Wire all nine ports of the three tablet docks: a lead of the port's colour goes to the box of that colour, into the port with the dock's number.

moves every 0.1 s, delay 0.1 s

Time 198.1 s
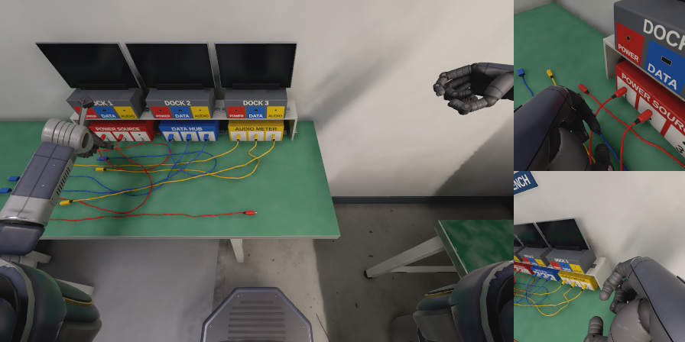C554 R597566341419556484481500598011t517529607i518566608m506543574r490540566l478539560e627561252 L374629367518588545596496471008t517469607i518437608m507457574r490460566l478461560e388598260 E500554

L543498475501519500500e501509470
L547501477500518499500e505511475
L549501478500518499500e506510479
L549501478501518500500e506509480
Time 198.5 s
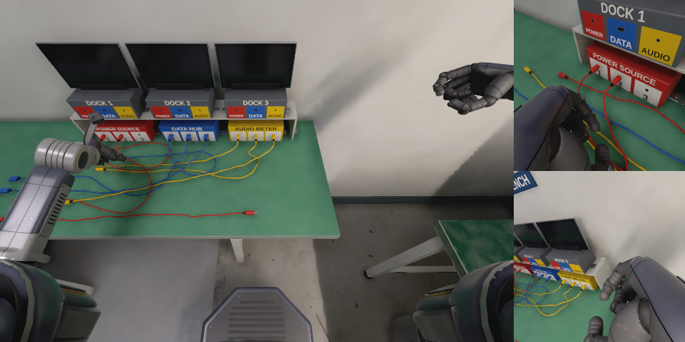C554 R597566341419556484481500598011t517529607i518566608m506543574r490540566l478539560e627561252 L393628356529587539584496446008t517469607i518437608m507457574r490460566l478461560e389603246 E500554

L548502478501517500500e506508481
L548502478500517500500e506506484
L549502478500517499500e506505486
L549502478500517499500e505504488
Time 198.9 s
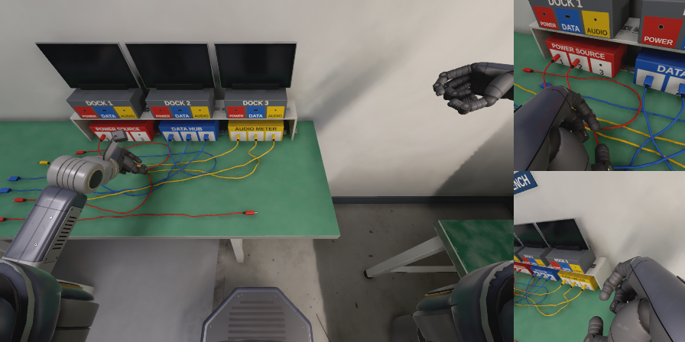C554 R597566341419556484481500598011t517529607i518566608m506543574r490540566l478539560e627561252 L415629346538587532567498426008t517469607i518437608m507457574r490460566l478461560e392606238 E500554

L548502478501517500500e504503490
L548502478501518500500e502502492
L548502478500518500500e501501496
L548501478500517500500e501500500
